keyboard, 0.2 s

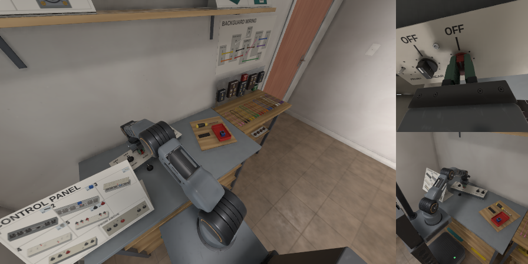R -362 672 509, -1 100 0, 67 0 74, 13. Base. Camera 750, 0 71 71, 100 0 0

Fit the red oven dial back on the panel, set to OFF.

> r1 w1 z11
